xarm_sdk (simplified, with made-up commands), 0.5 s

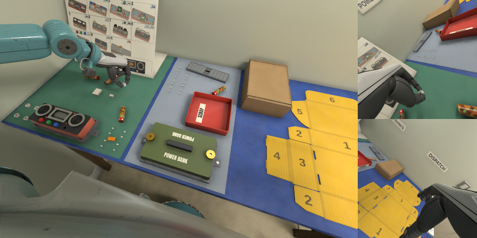R 315 -453 313, 0 0 -100, 100 0 0, 96, tips 15 -12 123, 21 106 124, 4 106 125. L 497 354 69, -4 2 -100, -91 42 4, 1, tips 15 -36 124, 16 -58 126, 7 -45 63. Base. Head 18 57. Camera 158 22 469, 52 17 -84, 31 -95 0
right.set_servo_cartesian([314.6, -453.1, 312.5, -179.9, -0.1, 89.9])
right.set_gripper_position(850)
right.move_thumb(15.0, -12.0, 123.1)
right.move_index(21.2, 105.6, 124.3)
right.move_middle(4.0, 106.3, 125.3)
left.set_servo_cartesian([497.2, 353.8, 68.9, 177.6, 0.2, -114.9])
left.set_gripper_position(10)
left.move_thumb(15.0, -35.5, 124.2)
left.move_index(15.7, -58.5, 125.6)
left.move_middle(6.9, -44.7, 62.9)
base.move(0.0, 0.0, 0.0)
head.move(18.1, 57.0)

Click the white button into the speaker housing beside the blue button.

right.set_servo_cartesian([314.4, -452.9, 312.6, -179.9, -0.1, 89.9])
left.set_servo_cartesian([424.7, 383.8, 91.3, 177.7, -0.4, -132.4])
left.set_gripper_position(4)
left.move_thumb(16.2, -43.9, 121.6)
left.move_index(16.7, -51.3, 123.0)
left.move_middle(6.9, -44.8, 62.8)
